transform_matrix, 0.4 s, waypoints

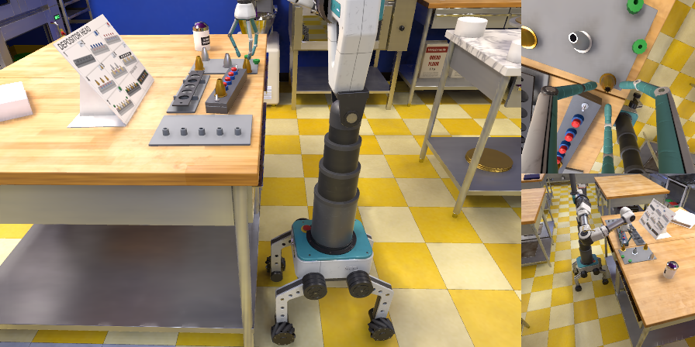R 311 -509 982, 0 0 -100, -97 23 0, 51, tips 0 -32 199, 28 16 200, -28 16 199. Base. Camera 306 1061 1438, -2 -83 -56, -100 4 -2
matrix: -0.234 -0.972 -0.003 0.311 -0.972 0.234 0.000 -0.509 0.000 0.003 -1.000 0.982; gripper: 0.051; thumb: 0.000 -0.032 0.199; index: 0.028 0.016 0.200; middle: -0.028 0.016 0.199
base: 0.000 0.000 0.000

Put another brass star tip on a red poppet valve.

matrix: -0.234 -0.972 -0.003 0.312 -0.972 0.234 0.000 -0.512 0.000 0.003 -1.000 0.926; middle: -0.027 0.016 0.199
